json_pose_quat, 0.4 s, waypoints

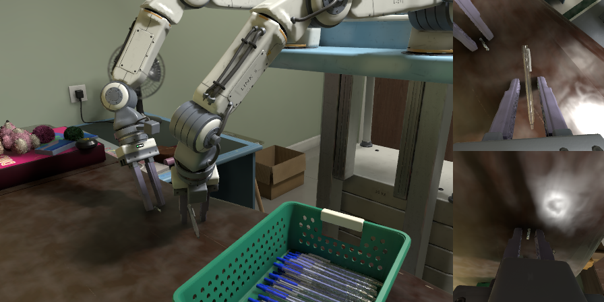R 782 -171 15, 0 44 -90, -100 0 0, 20. L 760 -62 15, -23 -39 -89, -86 50 0, 27. Camera 1161 473 387, -64 -69 -33, -73 69 -2
{"right": {"position": [0.782, -0.171, 0.015], "rotation": [0.161, -0.690, 0.687, 0.161], "gripper": 0.020}, "left": {"position": [0.760, -0.062, 0.015], "rotation": [0.200, 0.485, -0.844, 0.114], "gripper": 0.027}}

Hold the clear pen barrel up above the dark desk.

{"right": {"rotation": [0.161, -0.690, 0.687, 0.160], "gripper": 0.000}, "left": {"position": [0.761, -0.062, 0.015], "rotation": [0.199, 0.485, -0.844, 0.114], "gripper": 0.008}}
